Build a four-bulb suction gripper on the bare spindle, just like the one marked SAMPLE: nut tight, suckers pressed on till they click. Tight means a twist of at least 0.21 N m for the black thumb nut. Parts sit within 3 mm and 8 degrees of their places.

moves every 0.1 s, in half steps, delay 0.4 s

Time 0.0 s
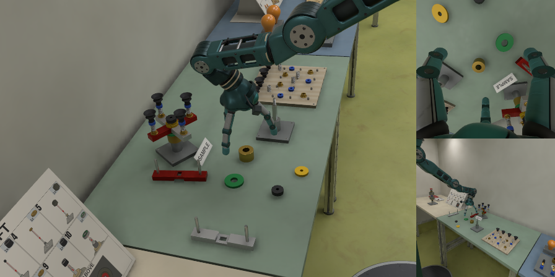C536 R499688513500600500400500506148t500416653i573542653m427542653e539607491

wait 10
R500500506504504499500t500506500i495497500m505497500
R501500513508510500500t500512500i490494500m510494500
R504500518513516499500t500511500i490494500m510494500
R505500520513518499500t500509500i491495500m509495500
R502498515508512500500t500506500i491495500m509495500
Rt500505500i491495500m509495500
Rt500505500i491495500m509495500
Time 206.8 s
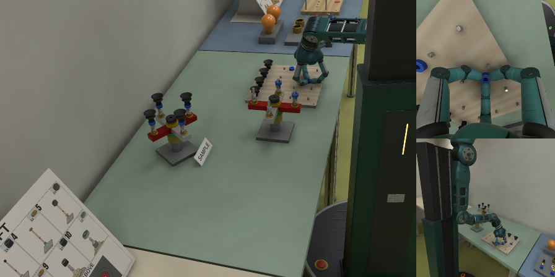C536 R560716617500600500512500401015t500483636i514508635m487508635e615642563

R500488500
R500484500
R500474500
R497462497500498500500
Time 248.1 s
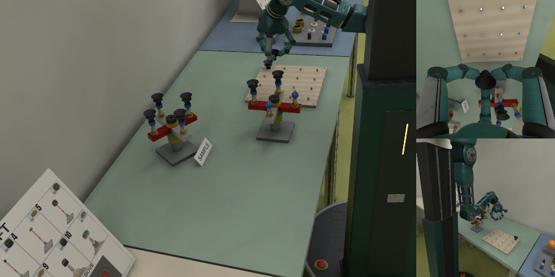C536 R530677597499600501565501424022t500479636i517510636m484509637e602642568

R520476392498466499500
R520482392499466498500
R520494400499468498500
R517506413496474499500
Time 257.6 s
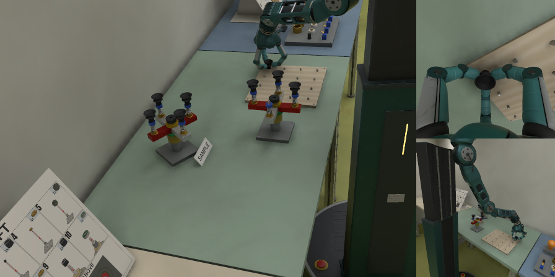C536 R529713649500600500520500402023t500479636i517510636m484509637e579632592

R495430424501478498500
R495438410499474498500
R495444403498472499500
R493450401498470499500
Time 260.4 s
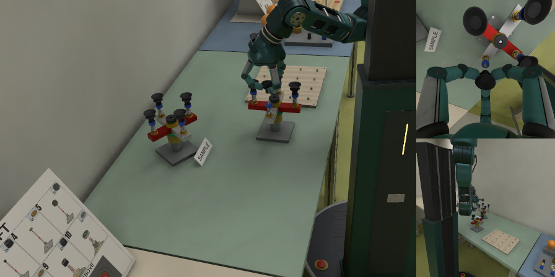C536 R520671537500600500597500477023t500479636i517510636m484509636e592640557

R502528501m502498499
R500528500i498498499m502498499
R500522500i498498499m502498499
R500514500i498498499m502498499
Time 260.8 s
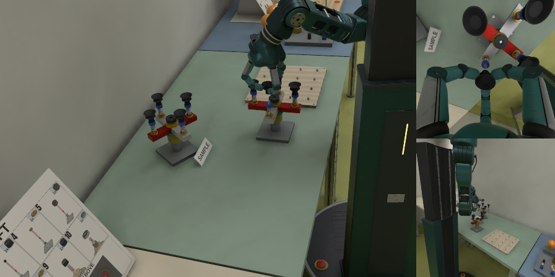C536 R520672537500600500597500477023t500479636i517510636m484509636e592640558

R500510500i498498499m502498499
R500508500i498498498m502497498
R500506500i498498498m502497498
hold
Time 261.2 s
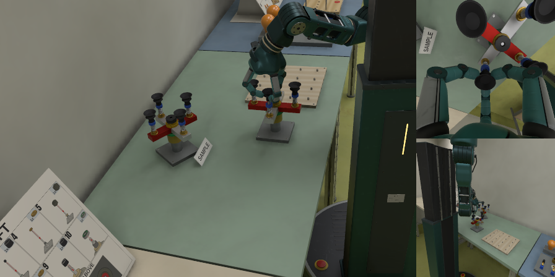C536 R520677537500600500597500477023t500479636i517510636m484510637e594641558

hold
hold
R500504500t500503499i495495497m505495497
R500508500t500507497i490493494m510493493
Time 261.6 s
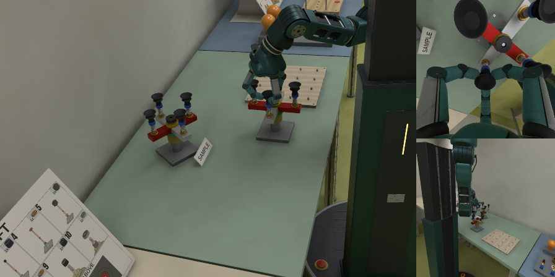C536 R520679537500600500597500477024t500479636i517510636m484509636e595641559

R500512500t500509495i487491491m513491490
R500514500i488491491m512491491
R501518502i488491492m512491492
R501520502i488491492m511492492
R499522502i489492493m511492493
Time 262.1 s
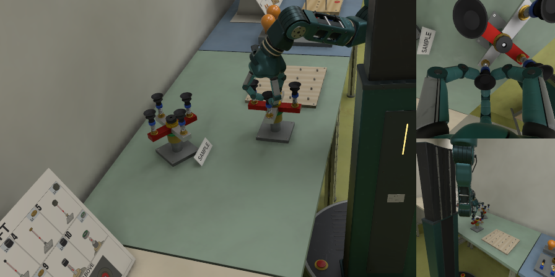C536 R520680537500600500597500477022t500479636i517510636m484509636e595641559

R499518502t500508496i488493493m512493492
R499510502
R499500502
R499494502
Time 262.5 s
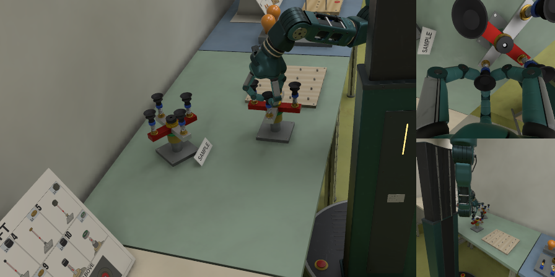C536 R520680537499600500597501477021t500480635i516509634m485509635e595641559

R499490502
hold
R499492502
hold
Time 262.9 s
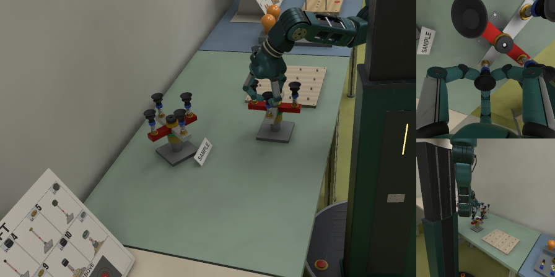C536 R520680537499600500597501477021t500480635i516509634m485509635e595641559

hold
R499496502500502500500t500507496i491494494m509494494
R499498502500504500500t500502499i497498498m503498498
R499498502500506500500t500499500i501500500m499500500
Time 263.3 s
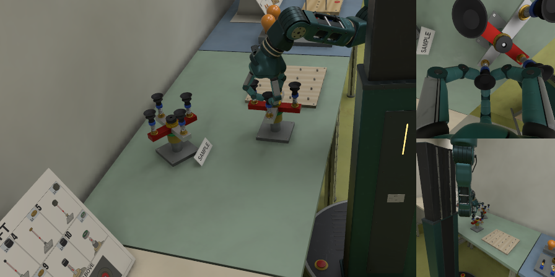C536 R520680537500600500597500477021t500480636i516509635m485509635e595641559

R499500502500506500500t500499500
R500500500500506500500t500498499i501501499m499501499
R500500500500504500500t500498499i502501499m499501499
R500500500500504500500t500494500i505503500m495503500
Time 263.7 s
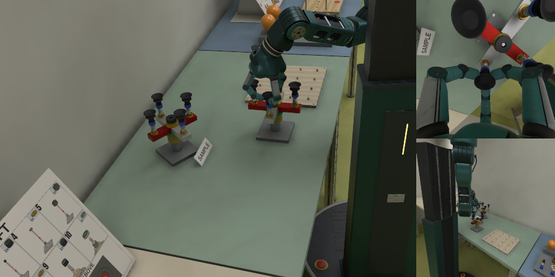C536 R520680537500600500597500475022t500479636i516509636m484509636e595641559

R500498500t500490502i510506501m488507500
R500486500t500488507i513508508m484509508
R502470501t500486514i515509515m485509515
R504450499
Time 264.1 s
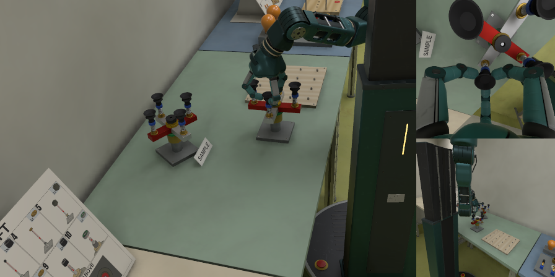C536 R520680537500600500596500472027t500476635i518511635m482510636e594641558

R509436496500498500500
R526428495500494500500t500498502
R546426491501490498500t500499501
R565432488501488498500t500501500
